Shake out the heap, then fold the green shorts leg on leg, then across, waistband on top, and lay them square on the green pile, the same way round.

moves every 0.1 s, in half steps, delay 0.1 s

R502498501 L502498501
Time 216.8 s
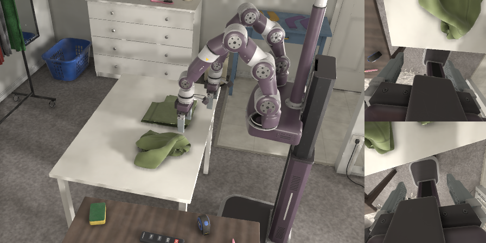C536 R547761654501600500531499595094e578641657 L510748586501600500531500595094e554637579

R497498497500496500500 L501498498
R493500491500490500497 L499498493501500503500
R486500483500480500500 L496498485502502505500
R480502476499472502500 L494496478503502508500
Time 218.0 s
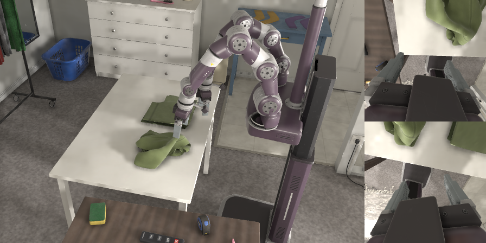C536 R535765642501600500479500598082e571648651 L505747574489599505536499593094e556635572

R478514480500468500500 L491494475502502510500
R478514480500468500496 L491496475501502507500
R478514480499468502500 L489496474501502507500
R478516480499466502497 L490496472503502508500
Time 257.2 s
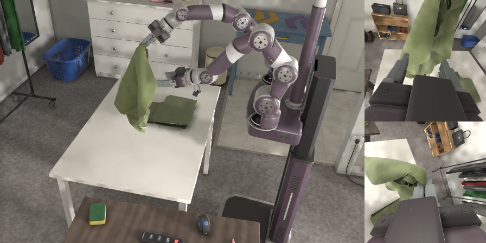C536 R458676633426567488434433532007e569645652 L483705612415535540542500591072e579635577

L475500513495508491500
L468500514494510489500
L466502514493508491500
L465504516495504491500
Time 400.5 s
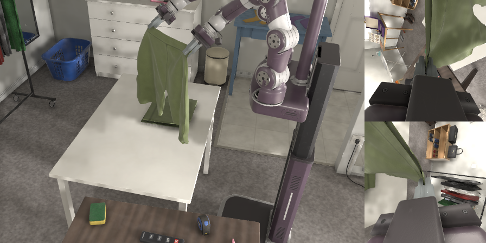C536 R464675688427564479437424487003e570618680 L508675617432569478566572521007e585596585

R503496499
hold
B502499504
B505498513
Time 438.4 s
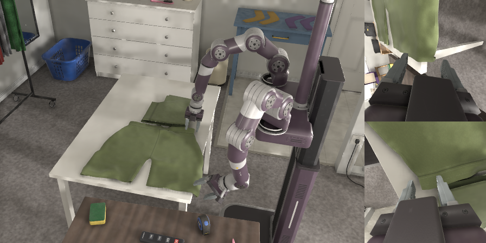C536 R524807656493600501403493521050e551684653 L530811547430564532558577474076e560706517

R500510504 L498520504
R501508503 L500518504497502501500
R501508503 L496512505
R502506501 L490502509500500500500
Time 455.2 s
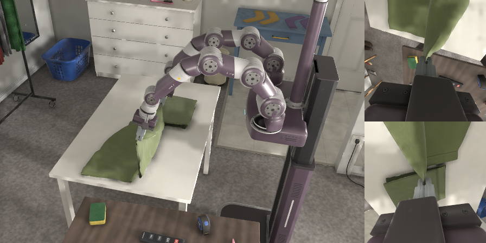C536 R480775665479598504404479518004e543671656 L461750562474597501595526481005e531651558

R522496494 L525498493 B511500500
R526498496 L524498495 B511500500
R526498496 L525498493 B512499500
R527498494 L528498495500498500500 B513499499
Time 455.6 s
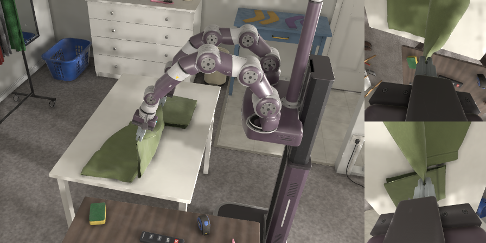C536 R480774665479598504404479518004e541668657 L461750561475597501595525481004e529649559

R528498495 L528496495 B514500499
R528498495 L529498493 B514500500
R529498493 L530498491 B515500500
R532498492 L533498490 B515499500
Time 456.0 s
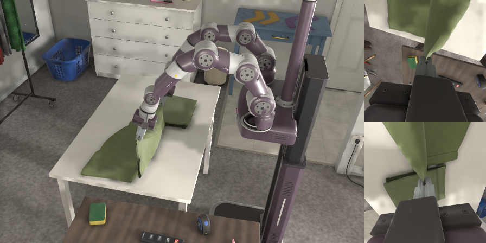C536 R480774665479598504404479518004e538665657 L461750562475597501595525481004e526646559

R534498493 L532496492 B516499500
R534498493 L534498493 B516499500
R534498493 L535498493 B516500500
R534498493 L536498492 B516500500
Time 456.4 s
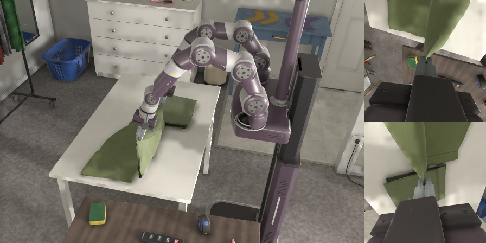C536 R480774665479598504404479518004e534662658 L461750562475597501595525481004e523643560

R534498491 L534498491 B517500500
R536498492 L535498489 B518499500
R535500493 L534498491 B518499500
R535500493 L536498492 B518499500
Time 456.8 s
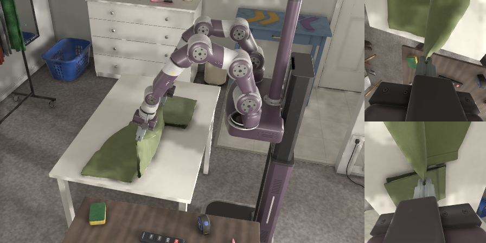C536 R480774665479598505404479518004e530659659 L461750561475597501595525481004e520640561

R536498492 L538498492 B518500499
R537498490 L539498491 B518500499
R537498490 L537498490 B518500500
R539498491 L537498490 B518499500
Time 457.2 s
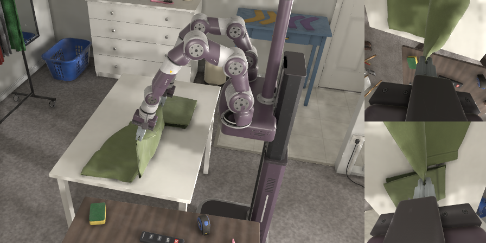C536 R480774665479598505404479518004e525656660 L461750562475597501595525481004e517638562

R535498493 L536498492 B518499500
R535498493 L538498492 B518499500
R535500493 L536498492 B518500500
R537498490 L537500490 B518500500
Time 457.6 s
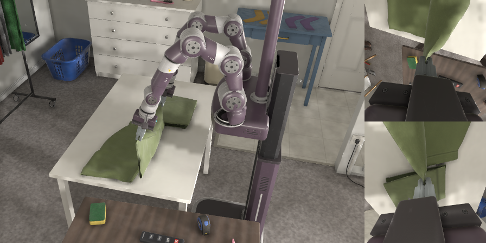C536 R480774665479598505404479518004e522655661 L461750562475597501595525481004e513635563

R535498489 L535498489 B517500500
R534498491 L534498491 B516499500
R534500493 L534498491 B516499499
R533500494 L535498493 B517499499
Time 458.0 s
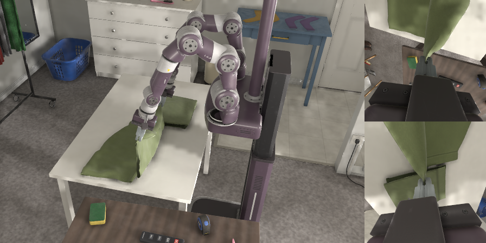C536 R480774665479598505404479518004e521654661 L461750562475597501595525481004e511634563

R533498494 L532498492 B516500500
R531498494 L530500491 B515500500
R530498491 L531500489 B515500500
R530498491 L532498492 B515500500
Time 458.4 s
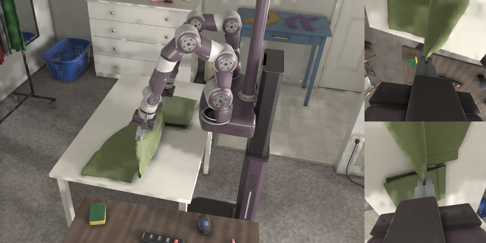C536 R480774665479598505404479519004e520654662 L460750562475597501595525481004e509633564

R529498493 L529498493 B514500500
R527500494 L527498492 B513499500
R526500496 L527498492 B512499500
R526498496 L527498494 B512500500
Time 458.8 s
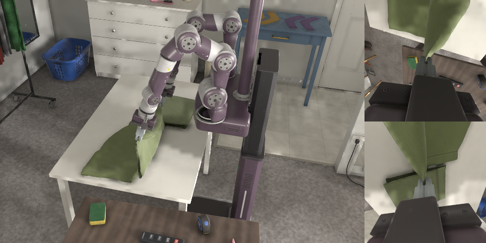C536 R480774665479598505404479518004e520654662 L460750562475597501595525481004e508633565

R524498495 L524498495 B511500500
R522498494 L522500494 B510500500
R519500495 L520500493 B510499500
R519498495 L519498495 B509500500
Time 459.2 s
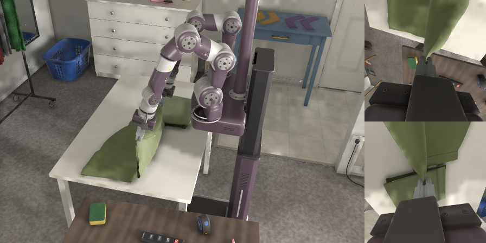C536 R480774665479598505404479519004e520654663 L460750562475597501595525481004e508633566

R517498496 L519498497 B508500500
R516498498 L517500496 B507500500
R514498497 L513500495 B507499500
R512498498 L512498497 B506500500
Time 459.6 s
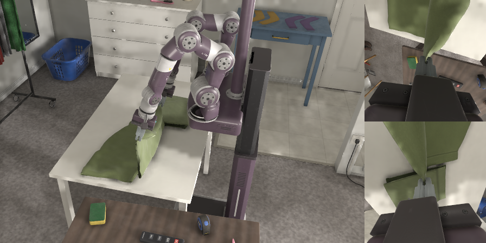C536 R480774665479598505404479519004e520654663 L461750562475597501595525481004e508633567

R509500499 L510498498 B504500500
R507500499 L510500498 B503500500
R507498499500500500500 B503500500
R506498501
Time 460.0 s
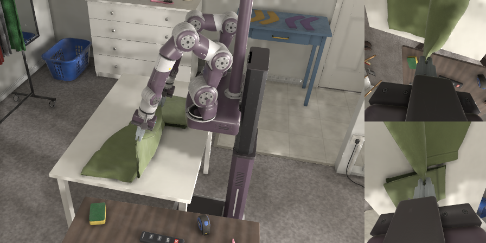C536 R480774665479598505404479519004e519654663 L460750562475597501595525481004e507633568

L504498500
R503498499
hold
R502498501
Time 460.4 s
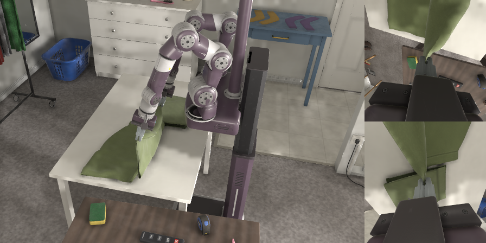C536 R480774665480598505404479519004e519654663 L461750562475597501595525481004e506632568

hold
hold
hold
hold
hold
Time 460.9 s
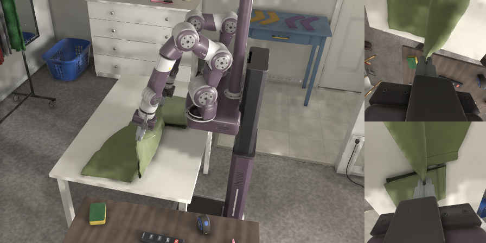C536 R480774665480598505404479519004e519654663 L461750562475597501595525481004e506632568

hold
hold
hold
R496498500500500500500 L491498501498498499500
R488498502499500497500 L480498502494498498500
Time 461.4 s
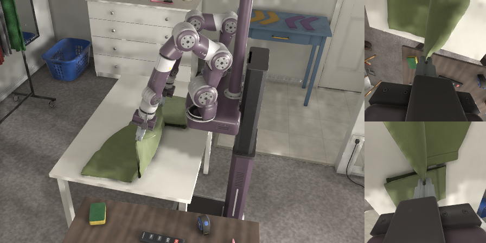C536 R480774665480598505404479519004e519654663 L461750562475597501595525481004e506632568

R477498503498498495500 L465500507495496496500
R470500504497500492500 L453502508496496494500
R466502507499500493500 L448504510498496495500
R470502509499500493500 L450504511502496496500
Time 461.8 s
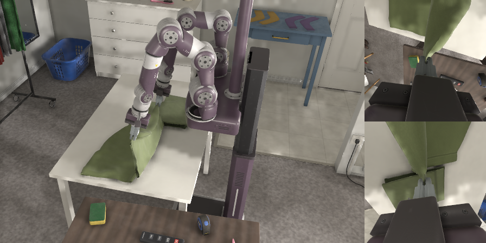C536 R475774666484599503403484519004e509652664 L453750563479598497596521483004e492629567

R478500506500498496500 L459500509502498496500
R485500504500500496500 L470500509501498498500
R487500505499500497500 L475504507501498498500
R482502506498500495500 L470506504500498496500
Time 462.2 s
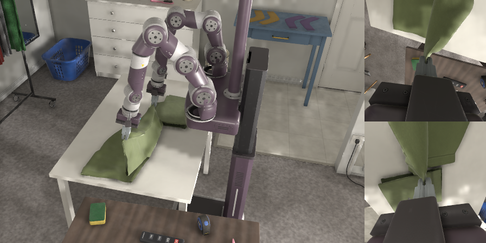C536 R470775667488599502402488518004e498651665 L445752565481598499597519485004e479629567

R476504505498500495500 L460508507501496494500
R473508506499500493500 L456510507498496495500
R473506508501500494500 L459512509500496496500
R475506507501500494500 L464512508502496496500
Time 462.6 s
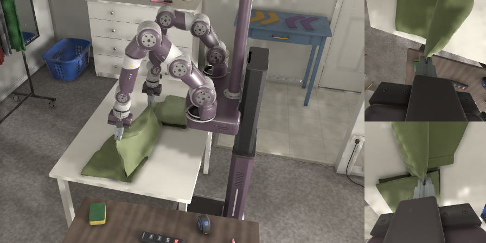C536 R465777668493600501402493518004e486651666 L436754566485599499598515486004e474632568

R478506506500498496500e456508507 L466512507502496496500e486514503
R478508506498498495500e470512509 L465514507500498496500e474530504
R475512507498500495500 L462518508501498494500e470534504
R472514505498500495500 L459520509501496494500e465536505
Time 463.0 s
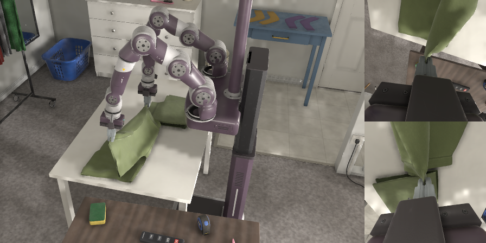C536 R460779669498600501402498518004e478652668 L428758568489599499599511489004e469638569

R473514506499500493500 L461522509502496496500e467538506
R476514505499498493500 L462526508502496496500e467540506
R478514506498500495500 L462528508501496498500e470542504
R478516506499500497500 L462528508501496498500e471544507
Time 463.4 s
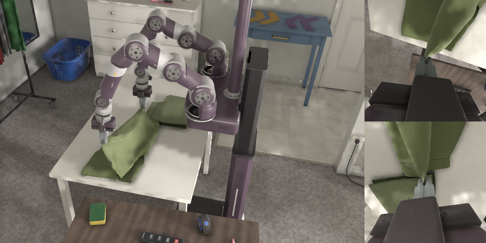C536 R455782670503600499402503518004e475657669 L419763569493600500599507491004e462645570

R478518506501500498500 L464530508500496500500e472546505
R478518506501498498500 L466532507500496500500e474544504
R481520505499498497500 L469536506500496500500e473548506
R483522504499500497500 L469536506500496500500e476548505
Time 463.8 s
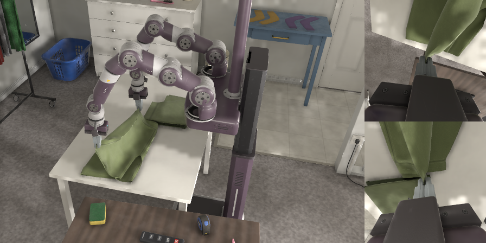C536 R450786671506600499402506517004e472663669 L411771571494600500600506494004e456655571

R482522506499500497500 L472536505499496502500
R482522506 L473538506499496502500
R487522505501500498500 L476540505500496500500
R488524503501500498500 L477542503500496500500
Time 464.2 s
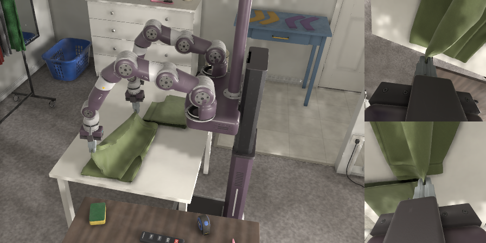C536 R446792671508600498402508517004e470669670 L405779572495600500600505497004e451665572

R488526502499500497500 L479544504500496500500
R490526502499500497500 L481544503500496500500
R492526503499498497500 L483544504500496500500
R492526503499498497500 L486544503500496500500
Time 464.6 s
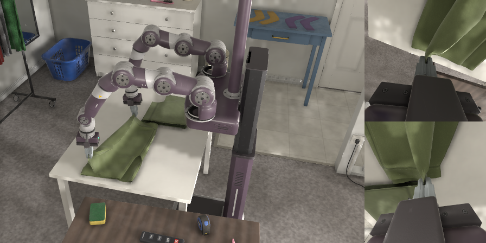C536 R443797672510599498402510517004e468676670 L400789573496600500600504499005e448676572

R495528502 L488546502500496500500
R495528502501500498500 L491546501500496500500
R497524501501500498500 L496540500499496502500
R499516502499500497500 L498528499499496502500
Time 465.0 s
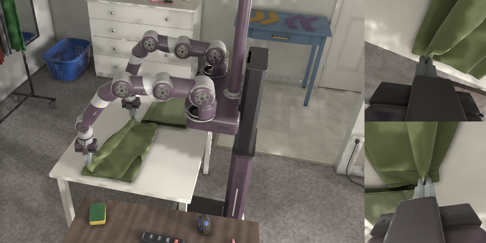C536 R441804672512599498402512516004e467683671 L398799573497600500600503502005e446688573

R502508501 L500514500
hold
hold
hold
hold
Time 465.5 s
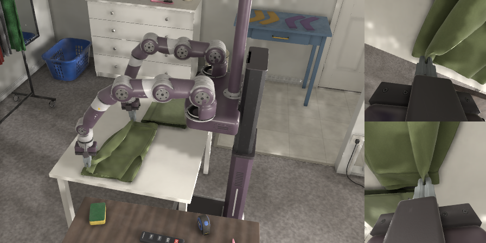C536 R441805672512599498402513516004e467686671 L397802573496600500600504503005e446692573

hold
R506492501 L507488499
R511484500501500498500 L516476498499502497500
R515474500502500496500 L525460498499504497500
R520468498500500496500 L532452496499506497500
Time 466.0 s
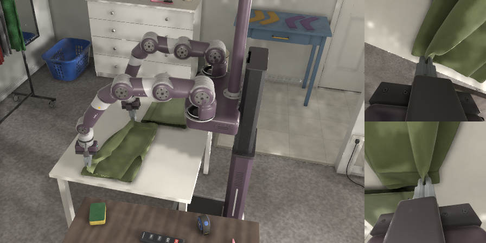C536 R442804672513599498402513516004e467685671 L398800573497600500600503503005e446690573

R523466497500500496500 L535448495500504496500
R523468497500500496500 L537450494501504494500
R523470497498500495500 L537450494501506494500
R525470498499500493500 L540450493499506493500
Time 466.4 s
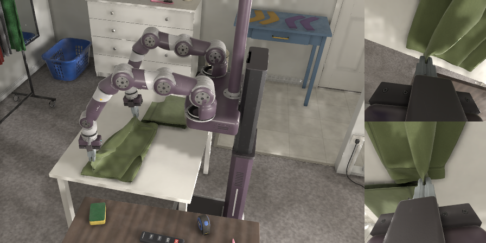C536 R446798671515599498403515517004e468678670 L405791572499600500600501499005e448677572

R527472498 L542452494499504493500
R528472497500500496500 L544454493499504491500
R528474495499500493500 L544454493499504491500
R528474495499500493500 L544454493499504491500
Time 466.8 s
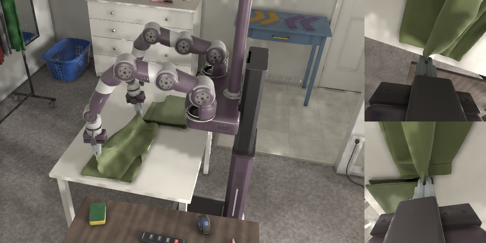C536 R451792671518598497403518517004e469672670 L413781571503600500600497495004e451666571

R528476497498500495500 L545456491501504492500
R528476497498500495500 L547456492501504492500
R528476495500500496500 L549456493500504489500
R530476496501500494500 L547456492500504489500
